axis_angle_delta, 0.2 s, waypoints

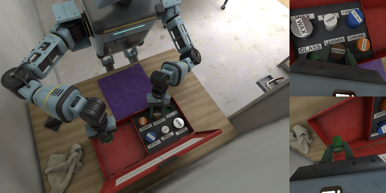R 578 -295 973, 27 -3 -96, 14 99 1, 33. L 551 -21 889, 48 -22 -85, -42 -91 0, 45. Base. Camera 770 -243 1690, -38 24 -89, 44 90 5

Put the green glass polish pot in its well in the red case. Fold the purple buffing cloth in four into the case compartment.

right position: 0.0 0.0 0.0; gripper: 0.0
left position: 0.0 0.0 0.0; gripper: 5.5
base: 0.0 0.0 0.0
